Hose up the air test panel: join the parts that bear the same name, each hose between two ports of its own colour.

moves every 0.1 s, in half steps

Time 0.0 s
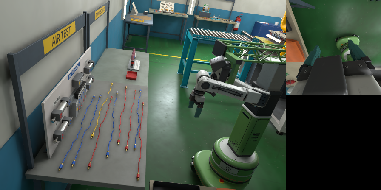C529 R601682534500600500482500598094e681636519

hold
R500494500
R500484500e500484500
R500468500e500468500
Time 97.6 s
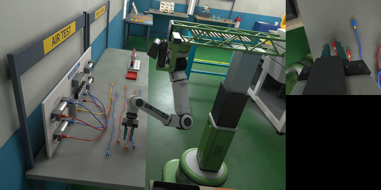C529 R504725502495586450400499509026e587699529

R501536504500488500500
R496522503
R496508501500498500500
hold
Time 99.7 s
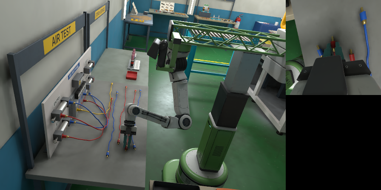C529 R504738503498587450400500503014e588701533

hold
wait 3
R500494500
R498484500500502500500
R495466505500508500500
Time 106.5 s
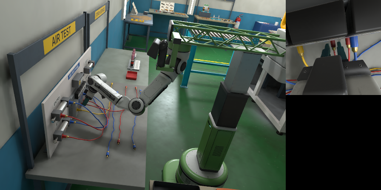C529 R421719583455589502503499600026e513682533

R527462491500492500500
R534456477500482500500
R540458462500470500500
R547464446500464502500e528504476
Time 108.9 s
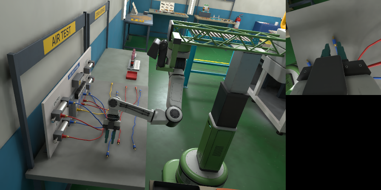C529 R478723488498587450400499504026e562672500

R500554480498480500500
R496538491500488500500
R495522497
R496510501
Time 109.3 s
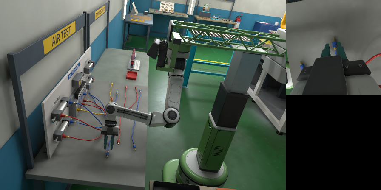C529 R478730486501587450400499496026e560676503

hold
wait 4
R502498500
hold
hold
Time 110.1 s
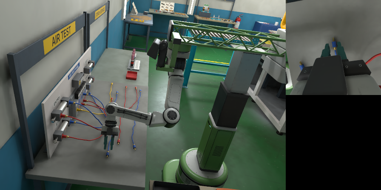C529 R478730486501587450400499497026e560676503

R500498500
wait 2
R500508500
R500518500
R500532500
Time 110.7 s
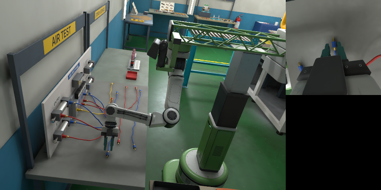C529 R478732486501587450400499497026e560676503

R500538500500500498500
R498532502
R498520502
hold
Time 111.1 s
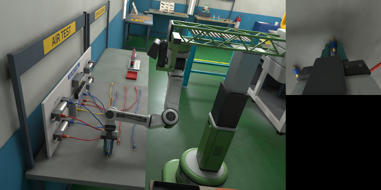C529 R477738486502587450400500497026e559679505

R500502500
hold
R502500500500500500474
hold
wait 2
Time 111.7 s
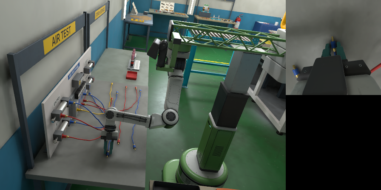C529 R478738486502587450400500497018e559679505

hold
hold
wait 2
R500492500e499492494
R502484502e502488491
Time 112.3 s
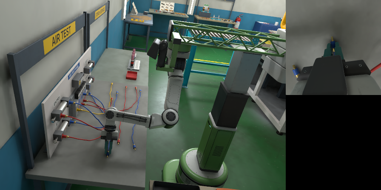C529 R478738486502587450400500497014e559679505

R513468506500506500500
R522456510500512500500
R524448522500522500500
R519450537500532500500
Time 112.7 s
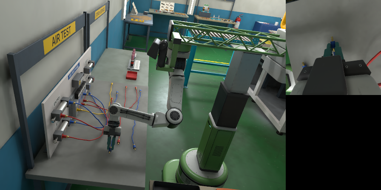C529 R481730489497587450400500506014e565676503

R510452553500536500500e532474484
R500454567500538500500e515474485
R490454579500538500500e497478486
R483456585500538500500
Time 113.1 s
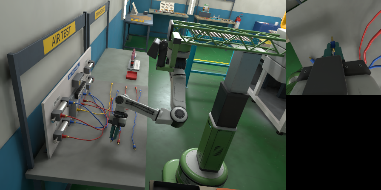C529 R482720502484586452405500532014e569671499

R476456588500538500500
R472456589500538498500
R468458589502538498500e450482493
R464460590502538500500e444482494
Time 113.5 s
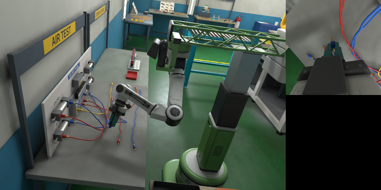C529 R476711521472587459418501557014e561668498

R460466591500538502500e439486499
R458476591500538500500e434490504
R454486592500538500500e429492511
R450494593500538500500
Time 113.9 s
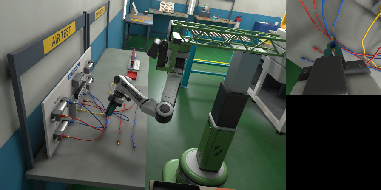C529 R467706540462587468437501577014e547665499

R446498594500538500500
R442500592502538500500
R440502593502538502500e426494530
R436500591500538502500
